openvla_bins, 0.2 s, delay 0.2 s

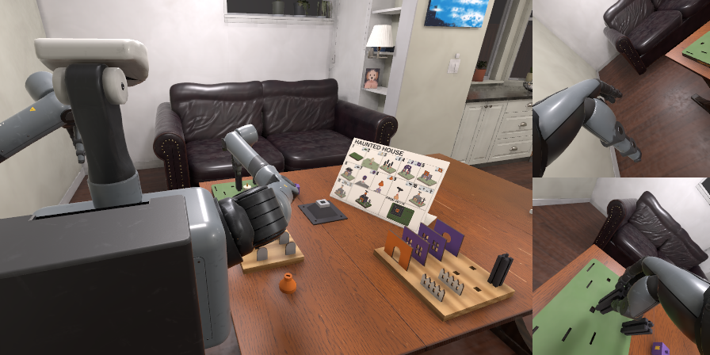R -124 -31 1281, -1 89 46, -31 -44 84, 19, tips 17 29 123, 25 65 124, 6 64 124, -13 42 57. L -541 -76 878, -1 91 42, 31 40 -86, 96, tips 17 13 122, 29 -106 123, 6 -107 125, -18 -107 121. Base. Camera 673, 1 -91 -42

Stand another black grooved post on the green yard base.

128 132 130 127 128 127 11 128 128 128 128 128 128 128 128 128 128 128 128 128 128 128 128 128 128 255 128 128 128 128 128 128 128 128 128 128 128 128 128 128 128
